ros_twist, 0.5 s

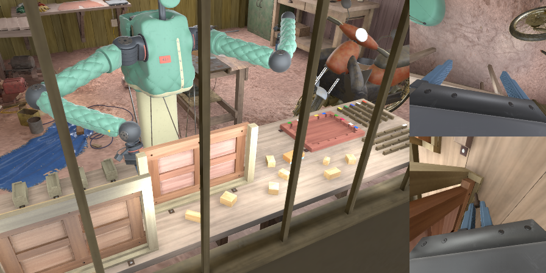R 795 -455 111, 34 7 -94, -80 -50 -32, 12. L 247 766 283, 0 0 -100, 0 100 0, 110. Base. Camera 1906 -812 1038, -73 43 -54, 51 86 0

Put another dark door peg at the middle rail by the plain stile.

right_twist: {linear: {x: 0.000, y: 0.126, z: -0.016}, angular: {x: -0.45, y: -0.38, z: 0.42}}
right_gripper: {position: 0.000}
left_twist: {linear: {x: 0.000, y: 0.001, z: -0.001}, angular: {x: 0.00, y: 0.00, z: 0.00}}
left_gripper: {position: 0.110}
cmd_vel: {linear: {x: 0.000, y: 0.000}, angular: {z: 0.000}}
